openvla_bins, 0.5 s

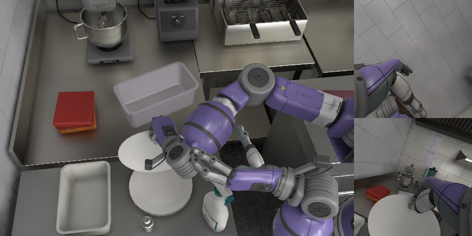R -74 51 1088, -32 23 92, -13 -97 20, 0, tips 17 44 124, 16 57 124, 7 45 63, -10 43 55. L 86 48 741, -55 -70 46, 83 -39 40, 96, tips 15 12 123, 21 -106 124, 4 -106 125, -13 -107 122. Camera 1211, 1 -60 -80

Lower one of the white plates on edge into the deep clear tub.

123 34 168 126 119 115 0 128 128 128 128 128 128 128 128 128 128 128 128 128 128 128 128 128 128 255 128 128 128 128 128 128 128 128 128 128 128 128
